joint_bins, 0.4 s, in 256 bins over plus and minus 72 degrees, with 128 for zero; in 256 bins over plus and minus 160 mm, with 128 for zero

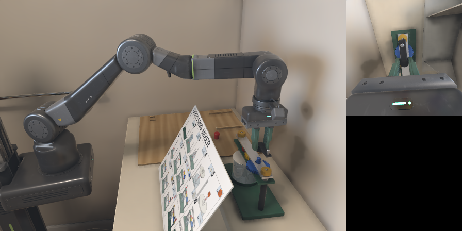R joints 23 63 24 0 92 75, 705 -340 213, 0 0 -100, -99 14 0, 23. Torso joints 531. Base. Camera 332 -893 632, 19 88 -44, 97 -23 -5

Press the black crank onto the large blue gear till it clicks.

128 128 130 128 126 128 22 128 128 128 128
